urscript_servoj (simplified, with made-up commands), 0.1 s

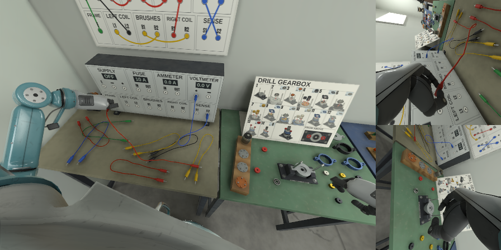R joints -8 30 25 130 52 -83 -51, 376 -371 162, 30 -25 -92, 66 75 0, 11, tips 18 28 106, 17 66 108, 6 43 74. L joints -9 37 43 115 75 -78 -89, 394 483 218, 61 29 -74, -43 90 -1, 2, tips 18 -34 106, 18 -57 108, 7 -45 63. Torso joints 406. Base. Head 21 51. Camera 110 28 617, 59 23 -77, 36 -93 0
right: servoj([-0.1420, 0.5189, 0.4370, 2.2606, 0.9162, -1.4472, -0.8954])
right: rq_move(225)
right: set_thumb([0.018, 0.028, 0.106])
right: set_index([0.017, 0.066, 0.108])
right: set_middle([0.006, 0.043, 0.074])
left: servoj([-0.1587, 0.6382, 0.7528, 2.0109, 1.3110, -1.3696, -1.5575])
left: rq_move(250)
left: set_thumb([0.018, -0.034, 0.106])
left: set_index([0.018, -0.057, 0.108])
left: set_middle([0.007, -0.045, 0.063])
set_torso([0.406])
set_base([0.000, 0.000, 0.0000])
set_head([0.3697, 0.8817])

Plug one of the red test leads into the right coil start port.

right: servoj([-0.1425, 0.5184, 0.4359, 2.2599, 0.9144, -1.4457, -0.8962])
right: set_thumb([0.018, 0.028, 0.107])
right: set_index([0.017, 0.066, 0.107])
right: set_middle([0.006, 0.043, 0.073])
left: servoj([-0.2017, 0.6565, 0.9055, 1.9735, 1.3879, -1.4130, -1.6358])
left: rq_move(255)
left: set_thumb([0.019, -0.045, 0.101])
left: set_index([0.020, -0.048, 0.102])
set_torso([0.407])
set_base([0.000, 0.000, 0.0001])
